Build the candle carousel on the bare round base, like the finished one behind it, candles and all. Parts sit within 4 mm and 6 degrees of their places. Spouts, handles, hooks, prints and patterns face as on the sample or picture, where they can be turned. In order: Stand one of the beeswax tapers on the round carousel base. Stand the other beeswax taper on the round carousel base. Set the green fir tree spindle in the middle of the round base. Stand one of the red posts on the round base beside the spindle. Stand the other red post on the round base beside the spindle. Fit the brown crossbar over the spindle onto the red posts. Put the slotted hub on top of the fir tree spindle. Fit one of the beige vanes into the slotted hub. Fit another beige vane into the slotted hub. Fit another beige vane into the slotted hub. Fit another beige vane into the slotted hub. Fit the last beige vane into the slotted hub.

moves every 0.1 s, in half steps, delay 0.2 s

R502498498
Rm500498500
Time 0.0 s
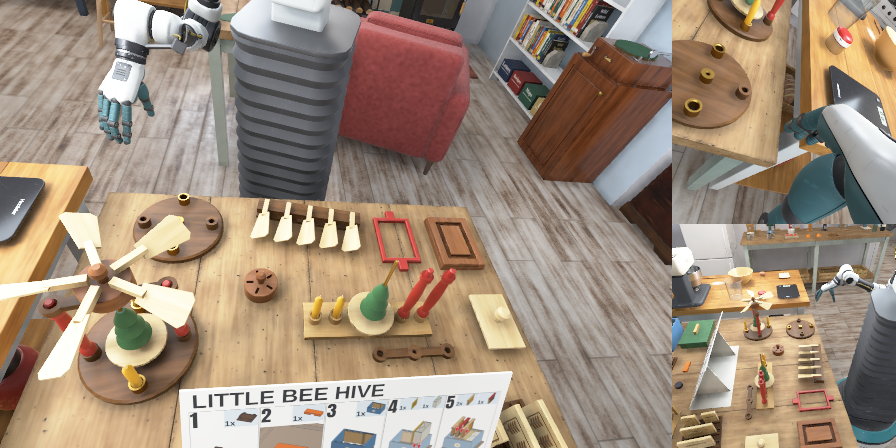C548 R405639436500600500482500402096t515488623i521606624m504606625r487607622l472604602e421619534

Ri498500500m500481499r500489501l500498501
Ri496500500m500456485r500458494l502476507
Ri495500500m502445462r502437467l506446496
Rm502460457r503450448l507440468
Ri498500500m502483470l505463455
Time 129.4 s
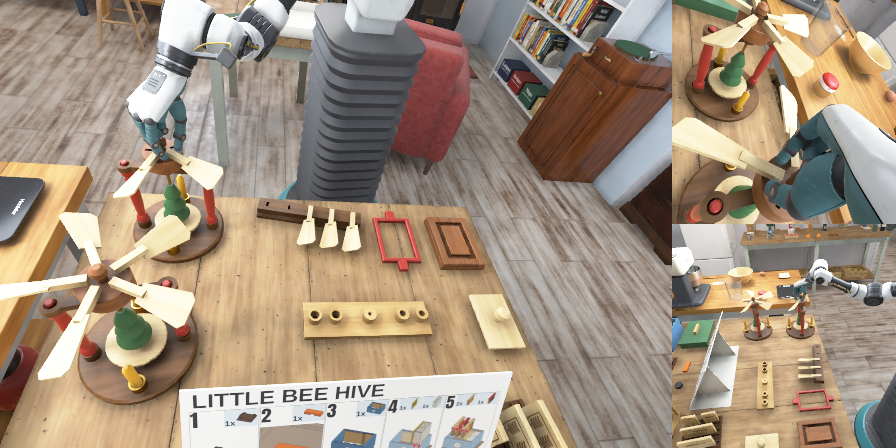C548 R441615390506600496448500415011t515529624i516564625m507545565r490542558l478541553e467596487

R500490504t500491500i500508500m499501504r500500502l500500503
R500480504m499500502r500500502l500500502
R506466504500502500500i500507500m500500502r500500502
R514452506500504500500m500500502r500500502
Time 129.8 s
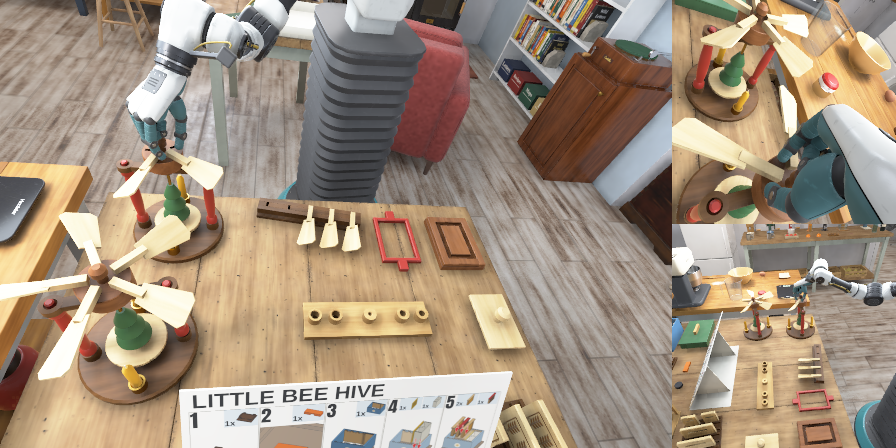C548 R441615390506600496448500415017t515524624i515569625m506544571r490540563l478540557e467596487

R530446511500510500500m500500502r500500502l501500501
R550452519500518500500
R577472530500526502500
R599498540502532502500l500499501
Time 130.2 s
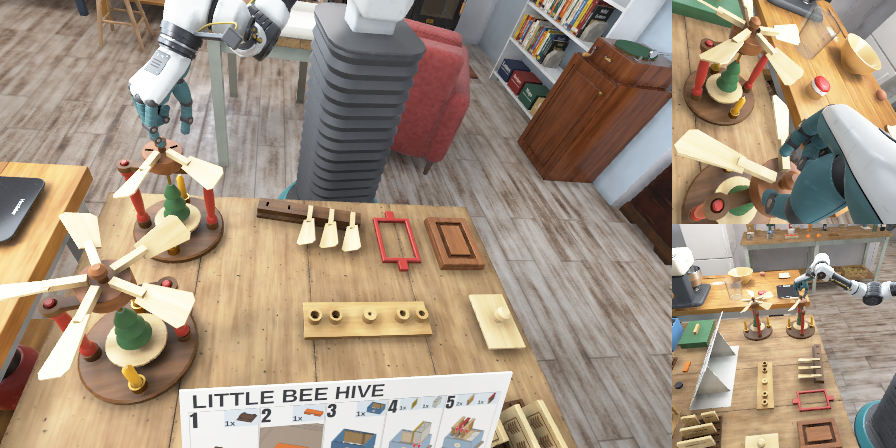C548 R444606391505600496444500417024t515520624i515574625m506544574r490540566l479540559e468595485

R613524546504534502500
R615544548506536502500
R613558546506536502500
R607570542506534502500
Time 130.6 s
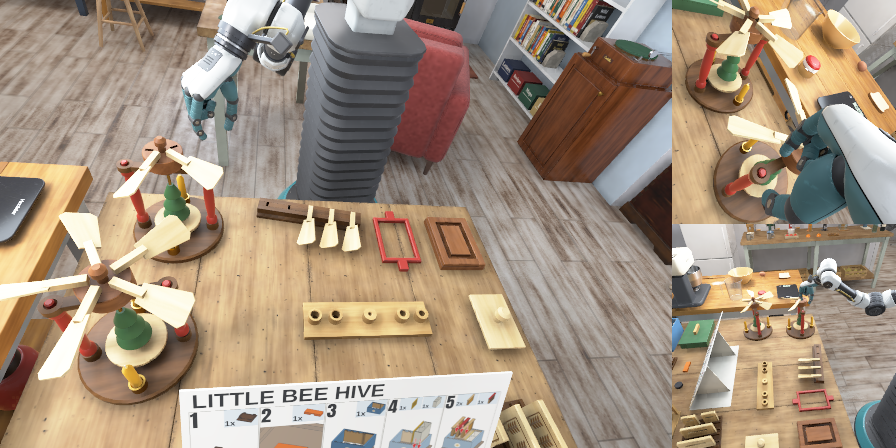C548 R460606398504600496429500429024t515520624i515574625m506544574r490540566l479539560e480603484

R601580538506532502500
R593584530506532502500
R585584524504532500500
R574580520502530500500
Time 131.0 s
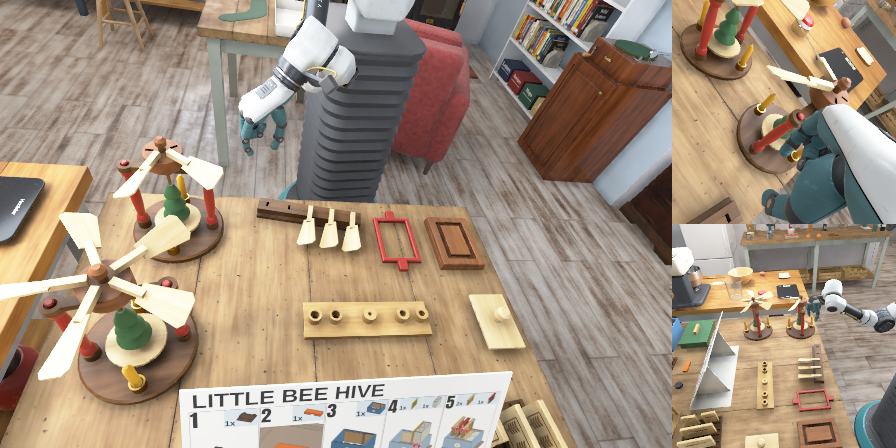C548 R484622407501600499413501450024t515520624i515574625m506544574r490540566l479539560e501613489

R564578519502530500500
R558576517502532502500
R554576515500534502500
R552576515500534500500
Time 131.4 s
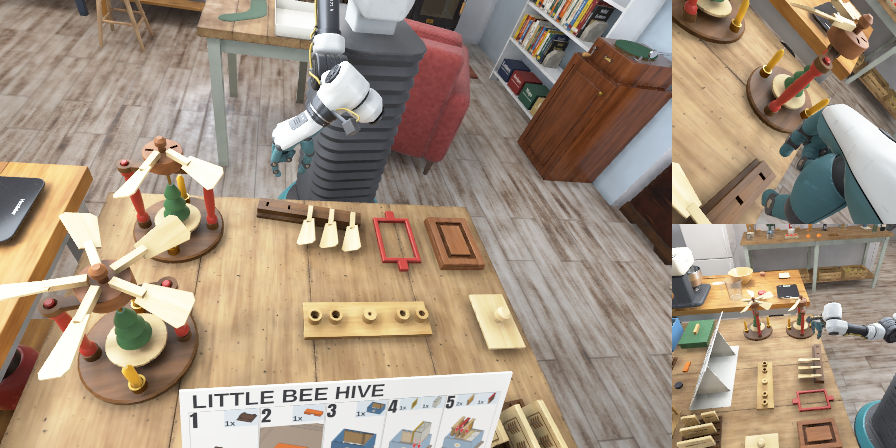C548 R498639411501600501404501471024t515520624i515574625m506544574r490540566l479539560e516616494

R548572515500534500500
R542564513498532500500
R534548511498526500500
R524534509500518500500
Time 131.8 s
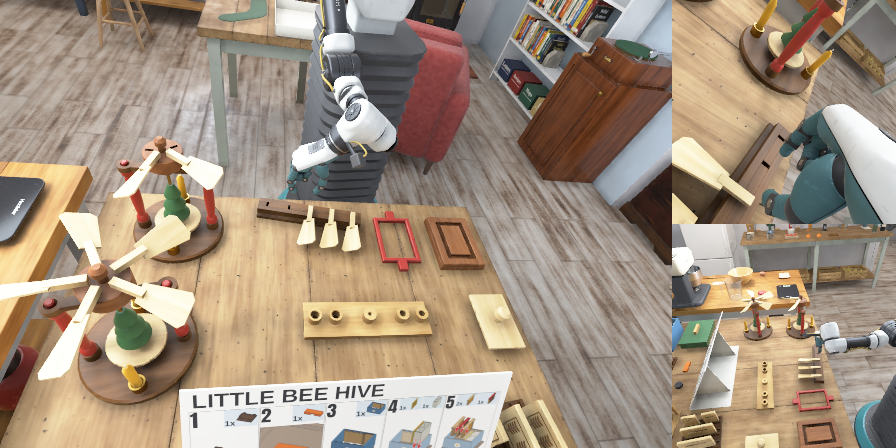C548 R508654414500600501400500494024t515520624i515574625m506544574r490540566l479539560e524615495

R514516506500510500500
R506506504
hold
hold
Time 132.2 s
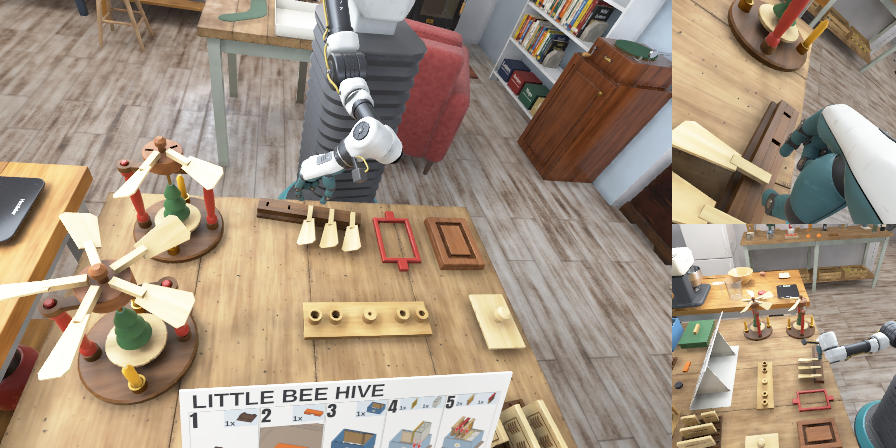C548 R512661415500600500400500505024t515520624i515574625m506544574r490540566l479539560e527613494

hold
hold
hold
R500496500
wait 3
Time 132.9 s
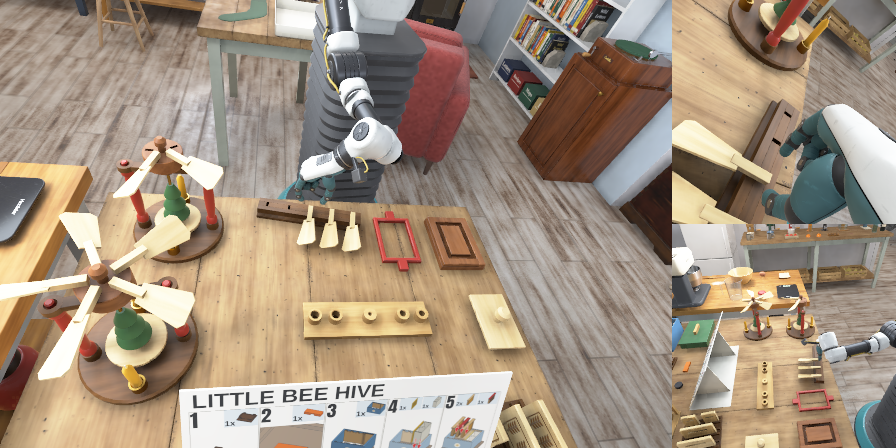C548 R512661415500600500400500505024t515520624i515574625m506544574r490540566l479539560e527613494

R502508502t500504501i500495500
R502518502
R502526502t500504500i500495500
R500524502t500505500i500495500
R500520502t500505500i500495500
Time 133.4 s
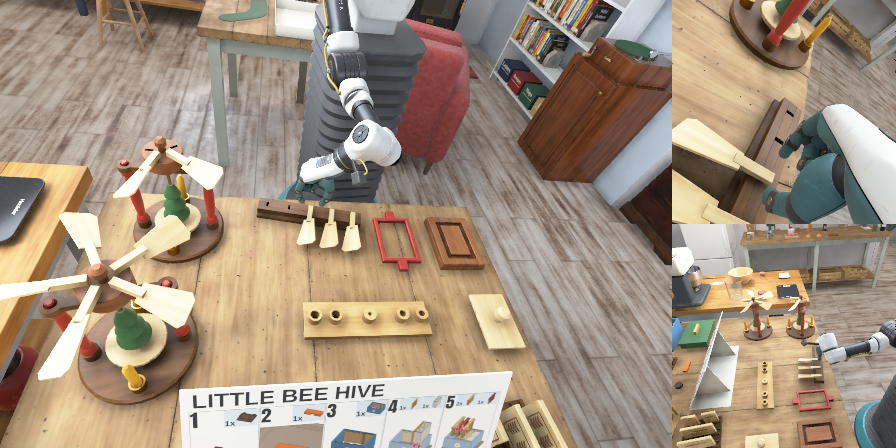C548 R512663415500600500400500505021t515522624i515572626m506544574r490540566l479539560e527613493

R502512502t500505500i500494500
R502504502t500505500i500494500
Rt500505500i500494500
Rt500505500i501494500
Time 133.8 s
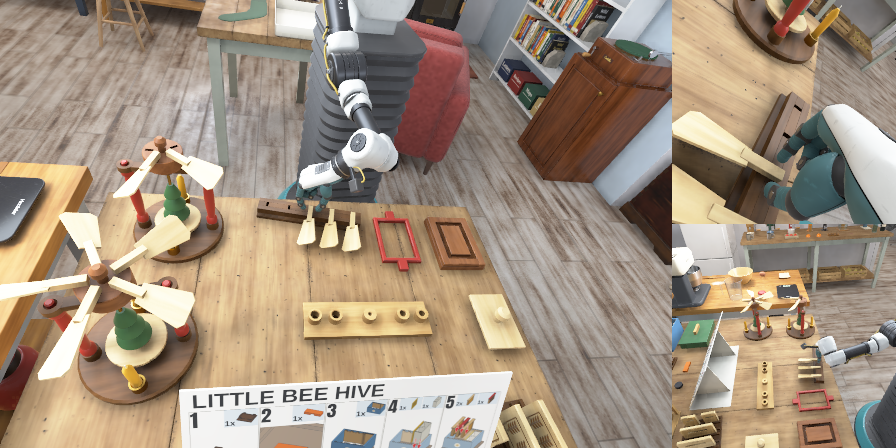C548 R512668415500600500400500505011t515528625i515565626m506544574r490540566l479539560e527613493

Rt500505500i501494500
Rt500505500i501494500
Rt500502499i500497499
R502496502498502502500t500506498i501493497m500500499r500500499l500501499
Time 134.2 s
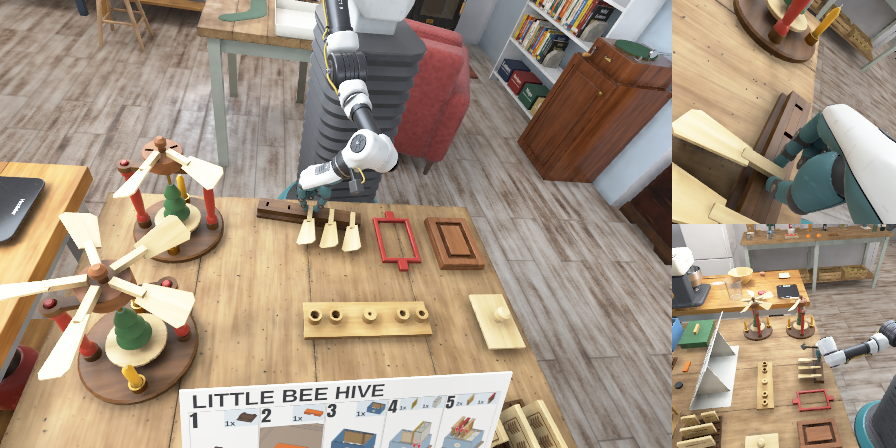C548 R512668415500600500400500505003t515533625i516559626m506544574r490540566l479539560e527613493

R502496504496504502500t501511496i502489495m500500497r500500497l501500497
R502488506492506502500t501512496i502488496l501500497
R502478506492508502500t501512496m500500497r500500497l501500497
R502468504494506502500m500500497r500500497l501500497
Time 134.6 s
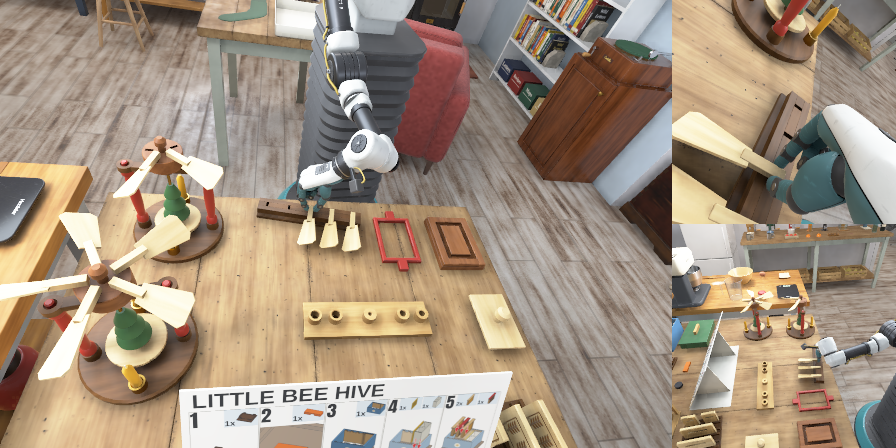C548 R512668415499600499400500506001t515534624i516557626m506544573r490540565l479539559e527613493

R502466502m500500497r500500497
R502476502m500500497r500500497l500500498
hold
Ri502487495m500500497r500501497l500501498
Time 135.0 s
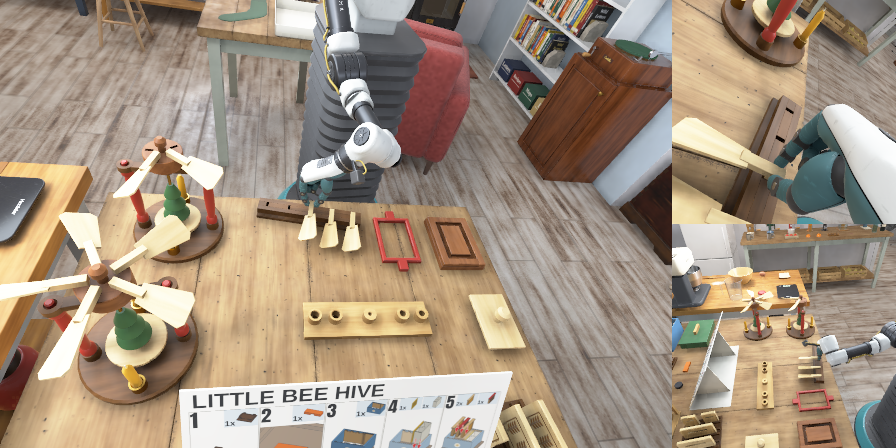C548 R512664415498600495401499510000t515535624i516557626m506544569r490540561l479539555e527614495

hold
Rm500500497l500501498
R498490500500496502500t502514496i502486495m500500497r500501498
R490482498500488502500m500501498l500501499
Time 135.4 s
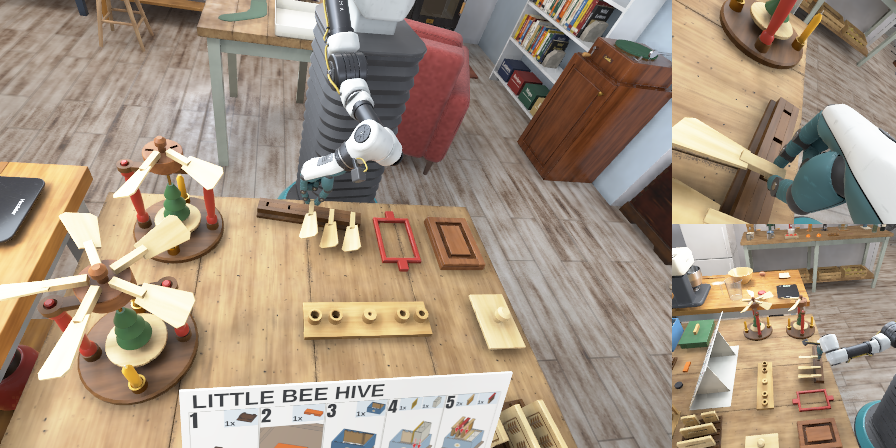C548 R512663415498600495401499510001t515535624i517557626m506544566r490541558l479540553e528614495

R478468496498474500500r499501499
R466454495498458500500t502514495i502485494r499502499l500501499
R454438495498444502500
R444424495498434504500
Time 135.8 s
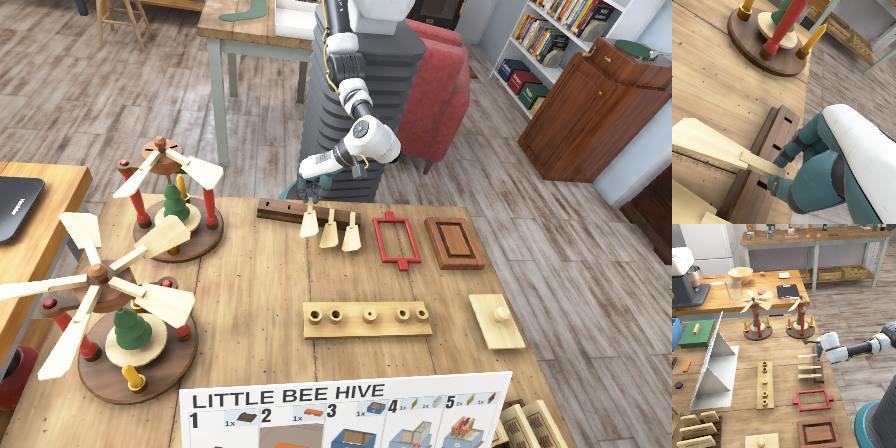C548 R510660414498600495400498501001t515535624i517557626m506545563r490542556l478541551e526616496

R434420493498428502500
R430418491498424500500
R424420492496420500500
R422424492496420500500
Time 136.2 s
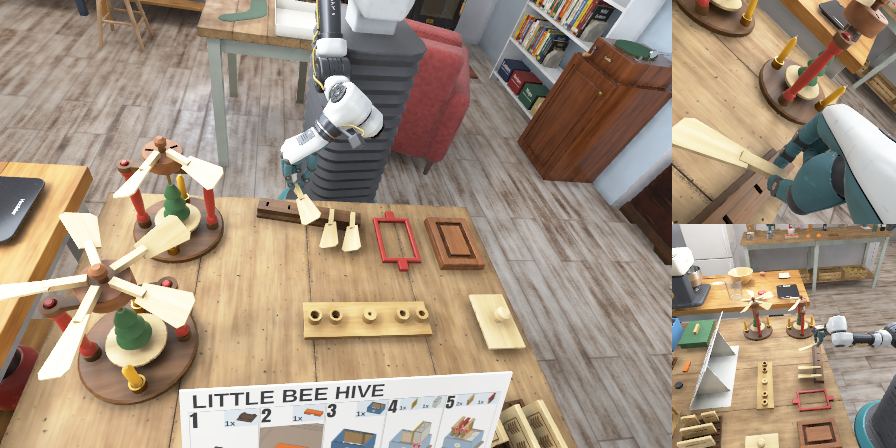C548 R499647412500600493409497460001t515535624i517556626m506545563r490543556l478542551e516622503

R418428490496420500500
R420432488496424498500
R424438488498428498500
R424442486500430498500
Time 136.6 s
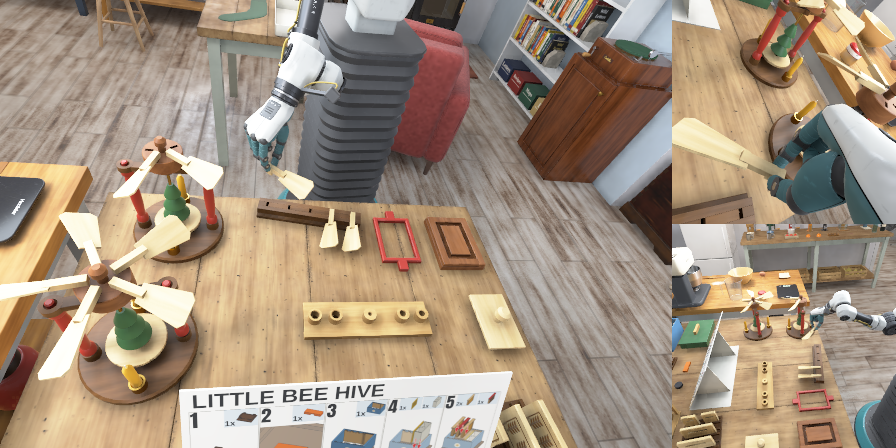C548 R485634410504600492438496422001t515535624i517556626m506545563r490543556l478542551e490623505

R420446482500428498500
R418450478502430498500t503514495
R417456476502432498500
R421460474500436498500
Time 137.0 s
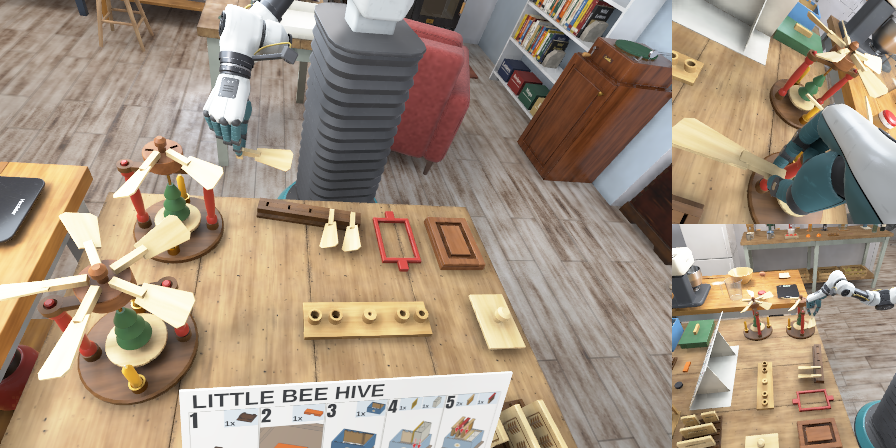C548 R470622407508600494484496401001t515535624i517556626m506545563r490543556l478542551e456606506

R431466475498442498500
R446474479500452498500
R454478485500458498500
R460482487500462500500
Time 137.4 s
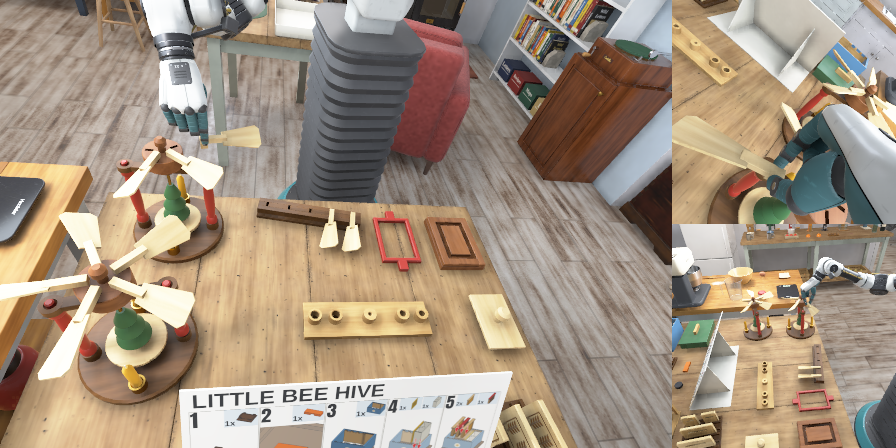C548 R453614402510600500529497405001t516535624i517556626m506545563r490543556l478542551e449591498

R466484491498468500500
R474486493498476500500
R482488498500482502500
hold
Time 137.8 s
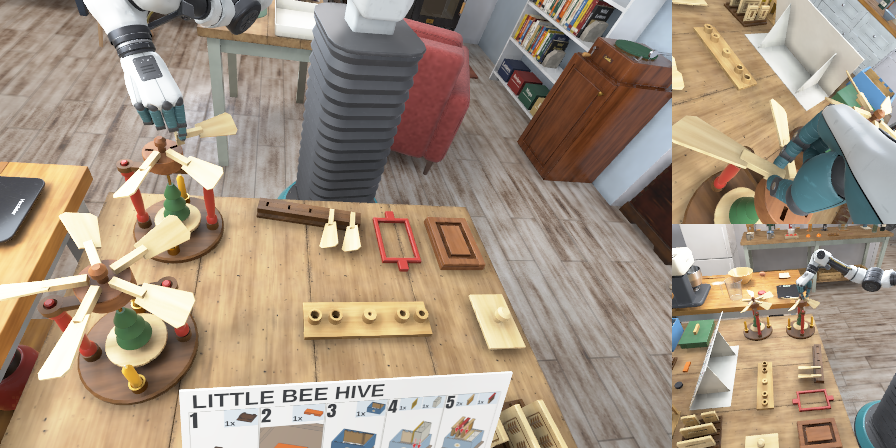C548 R443610397511599503557496418001t516535624i517556626m506545563r490543556l478542551e456579484

hold
R502498508
R502496508500500500500
hold
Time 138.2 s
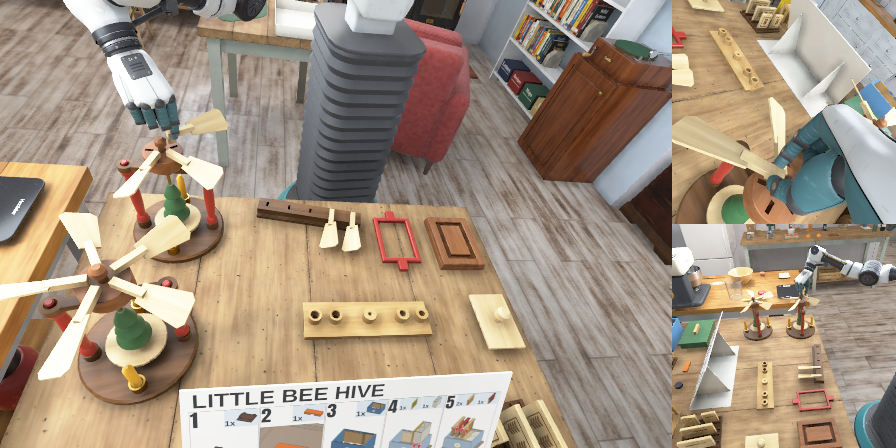C548 R440609396511599504564496423001t516535624i517556626m506545563r490543556l478542551e460570478

hold
hold
hold
R504500506498500502500
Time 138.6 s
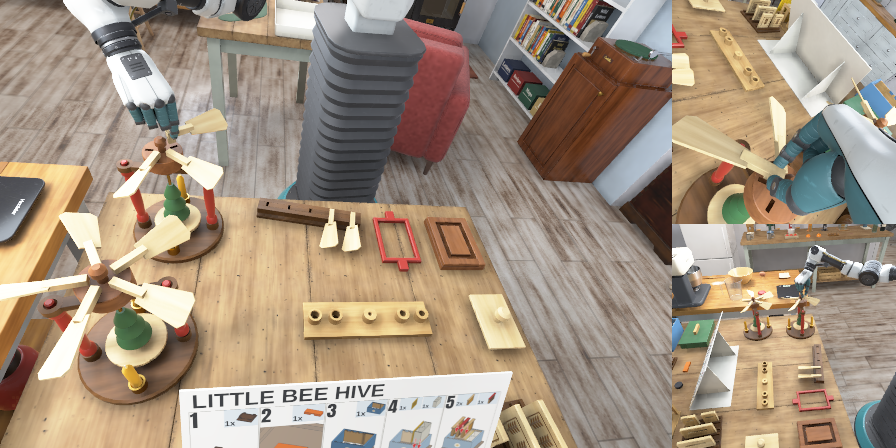C548 R440609396511599504564496423001t516535624i517556626m506545563r490543556l478542551e460570478

R504502508498498502500
R504506510496496504500
R504508508
R504512508
R504510506
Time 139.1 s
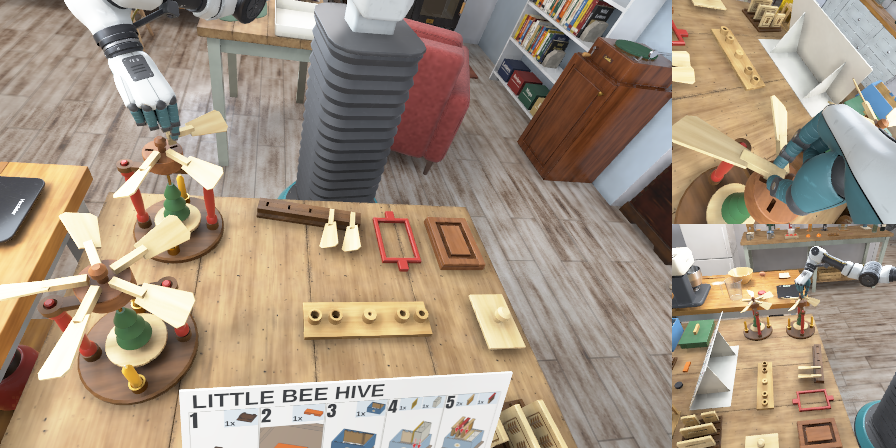C548 R440610397509600503565496424001t516535624i517556626m506545563r490543556l478542551e460572479

R504506506
R504504504
hold
hold
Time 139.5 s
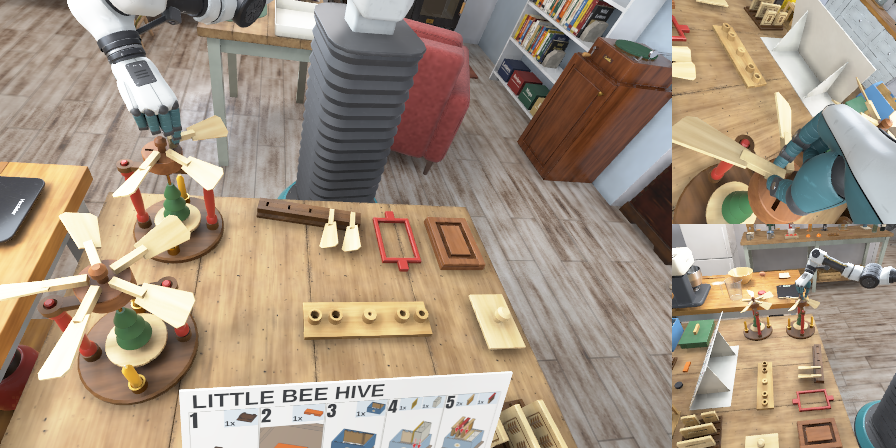C548 R440613397509600502565496424001t516535624i517556626m506545563r490543556l478542551e459574480

hold
R502494504
R502488504
R502482504
R504478504
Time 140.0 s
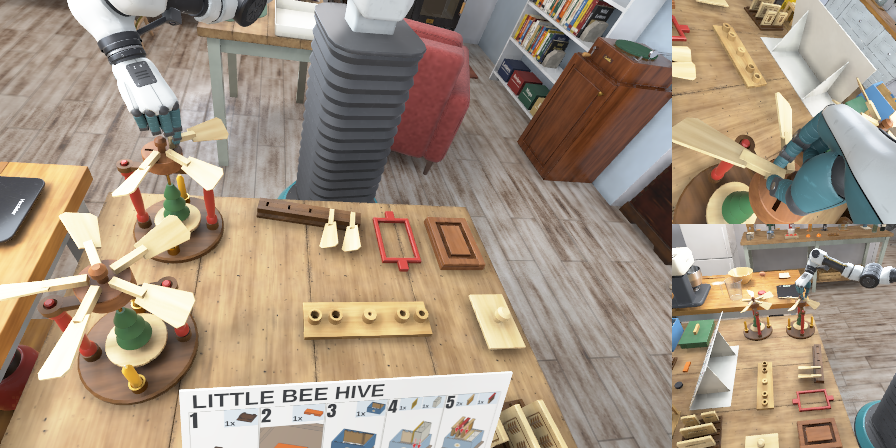C548 R440613397509600502565496424001t516535624i517556626m506545563r490543556l478542551e459574480

hold
hold
hold
hold
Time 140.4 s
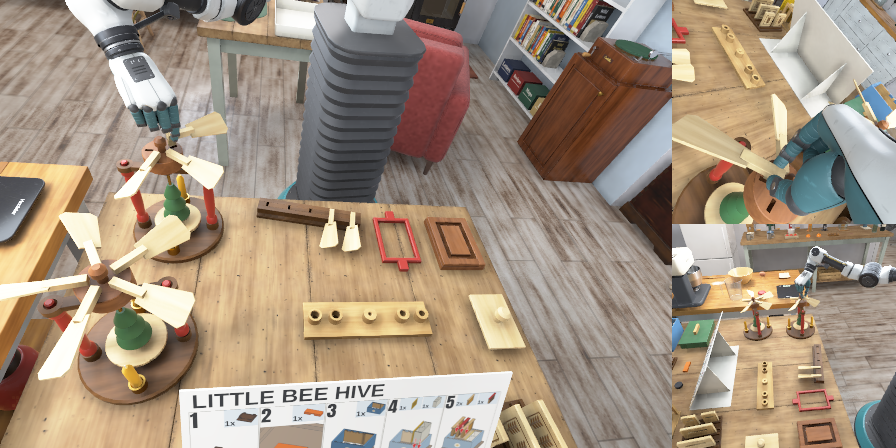C548 R440610396509600502565496424001t516535624i517556626m506545563r490543556l478542551e459573479

hold
hold
R504494506
R506494510
R508494510
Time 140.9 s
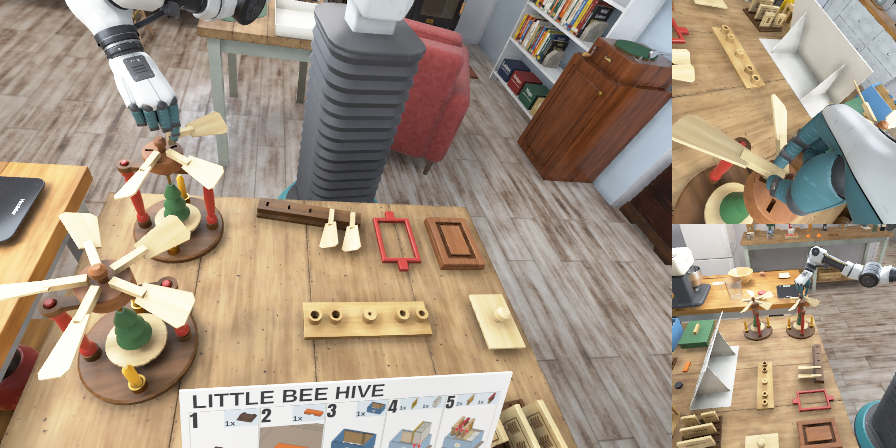C548 R440610396509600502565496424001t516535624i517556626m506545563r490543556l478542551e460573479

hold
hold
hold
R502500506498498500500
R500504508498496500500
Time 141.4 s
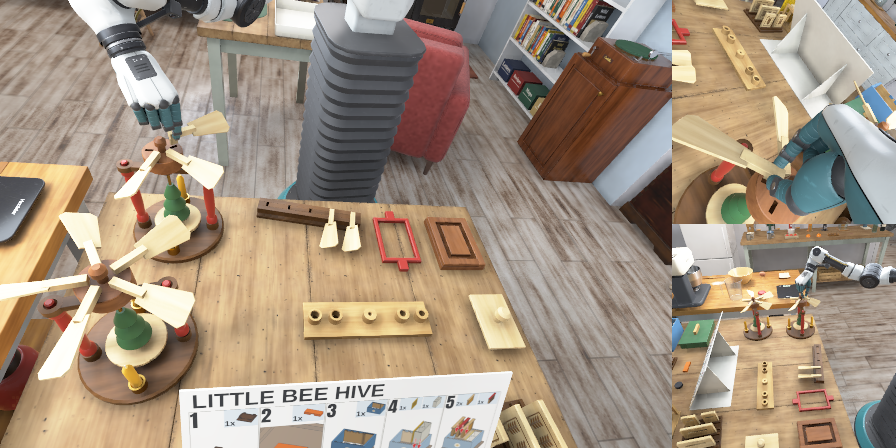C548 R441610397509600502565496424001t516535624i517556626m506545563r490543556l478542551e459574480

R500508508500496498500
R502510506500496498500
R504508504
R504506504
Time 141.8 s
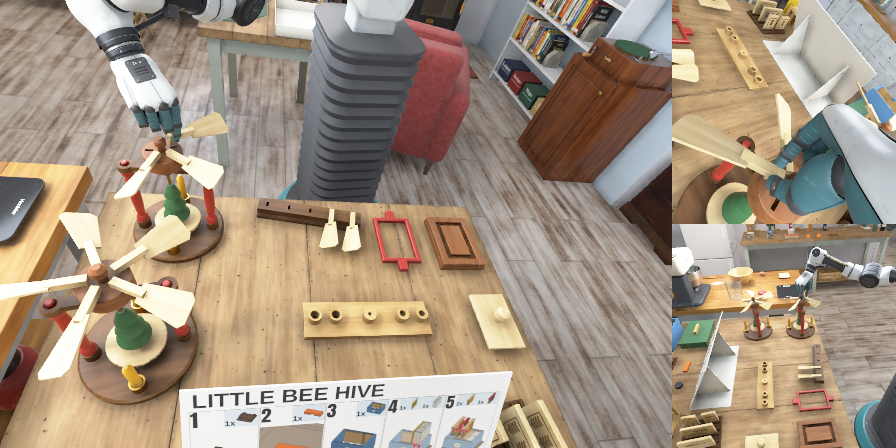C548 R440612397509600502567495426001t516535624i517556626m506545563r490543556l478542551e459574480

hold
hold
hold
R502502506500500502500t503516495i502484493
R502506506498502502500t503517495i502483493
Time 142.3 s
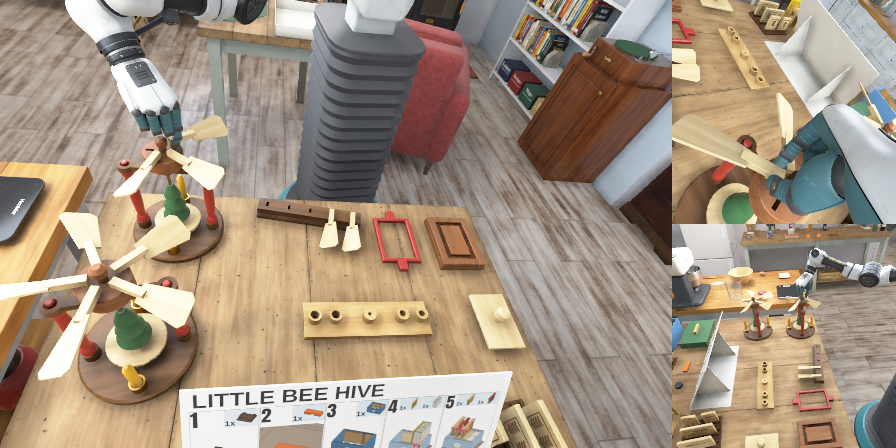C548 R440613397510600502568495427001t516535624i517556626m506545563r490543556l478542551e460572479

R504512506
R502518508498502502500
R502518506
R502516504500502502500
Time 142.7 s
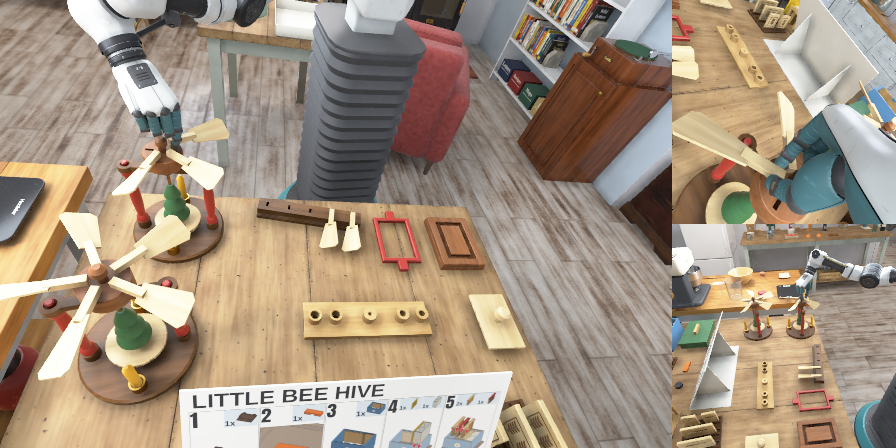C548 R440614397509600501567495426001t517535624i516556625m506545563r490543556l478542551e459575480

R502510504500502500500
R502506504
R502502504
R502496504
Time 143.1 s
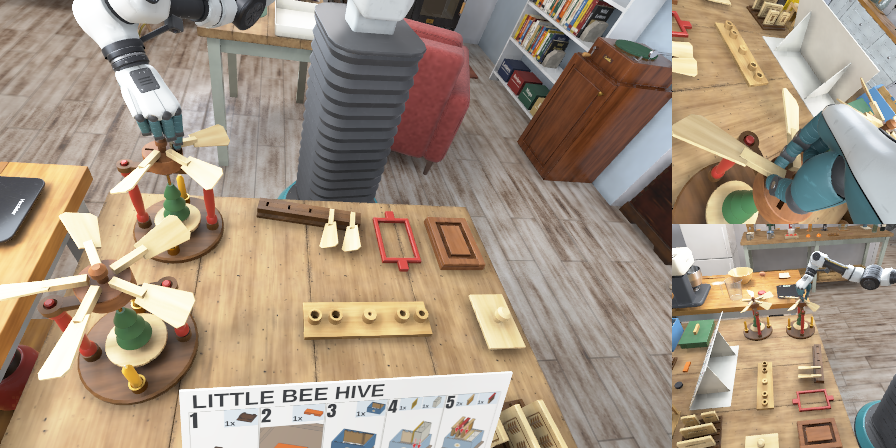C548 R440616397508600500566495425001t517535624i516556625m506545563r490543556l478542551e458577482

hold
hold
Rt501517494i503483493
hold
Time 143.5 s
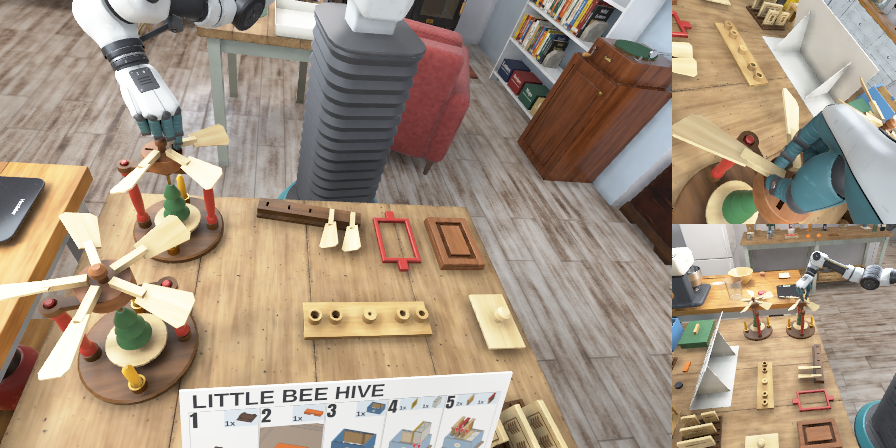C548 R440616397508600500566495425001t517535624i516556625m506545563r490543556l478542551e458577482

hold
hold
R502496504t501513496i502486495
R502494504t500505498i501495498
Rt500499500i500501500
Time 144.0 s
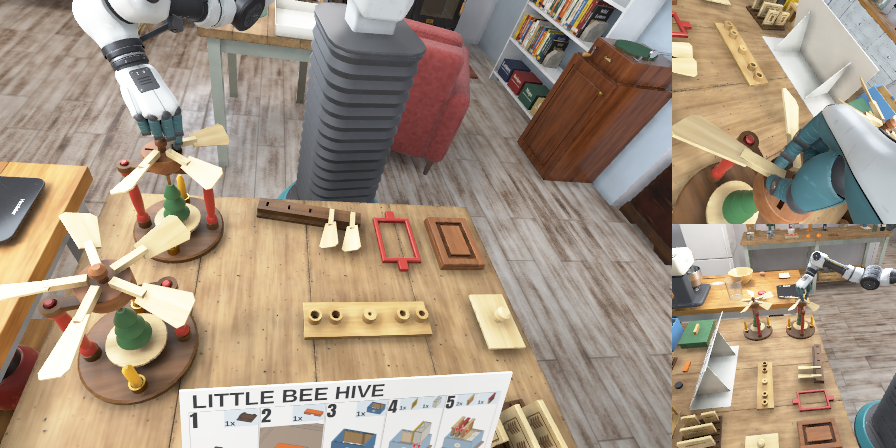C548 R440616397508600500566495425001t516535624i516556625m506545563r490543556l478542551e458577482

R504492506t500497500i500503500
Rt500495500i499504500
R502494506t500494500i499507500m500500503r500499502l500499501
Rt499497500m500499506r500498506l501498505
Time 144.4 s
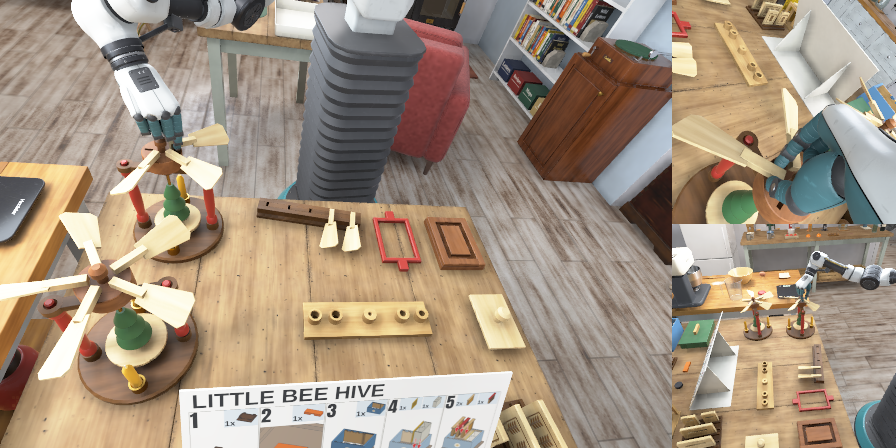C548 R440616397508600500566495425004t516533624i516558626m506545563r490543556l478542551e458577482

Rm500499504r500498504l500499504
Ri500501500m500499506r500497504l501499506
R504490504t500492500i500509500m500499505r500498504
R504480506m500500505l501499504
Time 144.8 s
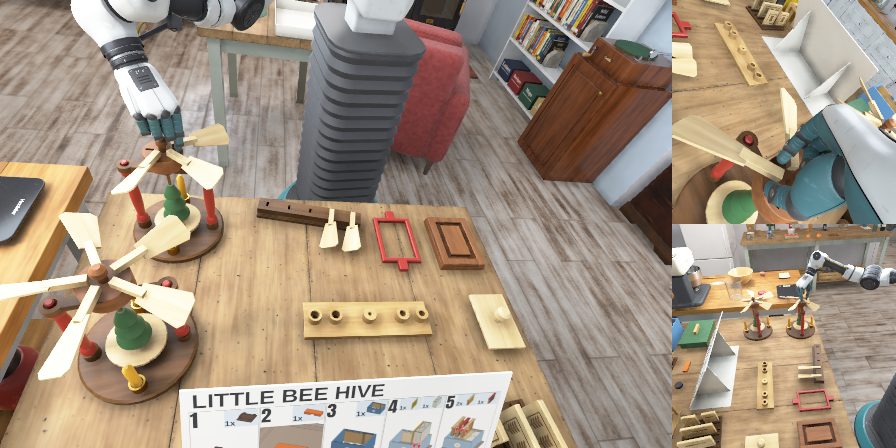C548 R440616397508600500566495425012t515528624i515565626m506544568r490541560l478540554e458577482

R506466506500498500500t500493500l500500502
R512450506500494502500r500501502
R530442505498488502500m500500501
R554446507498484500500
